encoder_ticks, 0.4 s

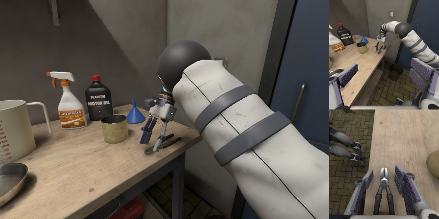R joints 147 2 -47 69 55 -96 39, 462 -312 40, -3 50 -86, 100 5 0, 55. L joints 145 55 117 125 -59 -58 -151, 267 24 297, 35 -83 -44, -91 -41 5, 120. Torso joints 401. Camera 118 -63 307, 70 -64 -32, -68 -74 0
3715,2066,1516,2832,2676,951,2493,55,3699,2670,3385,3473,1380,1385,325,120,401

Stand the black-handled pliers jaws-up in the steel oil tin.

3704,2059,1525,2855,2683,976,2479,42,3698,2670,3384,3473,1380,1386,325,120,401
